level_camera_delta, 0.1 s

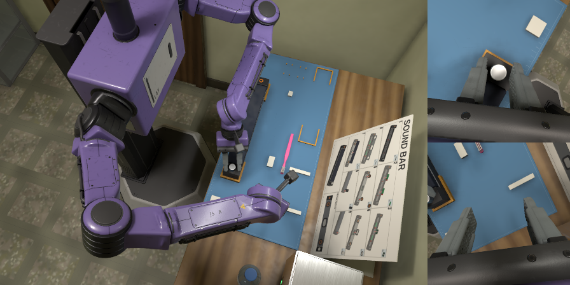R 141 979 289, 24 91 33, 81 0 -59, 66. L 34 1080 432, 2 87 -49, -100 0 -3, 32. Base. Camera 1160, -2 90 43, 100 2 0

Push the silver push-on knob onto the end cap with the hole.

R500500500500500500500 L499486504 B500500500
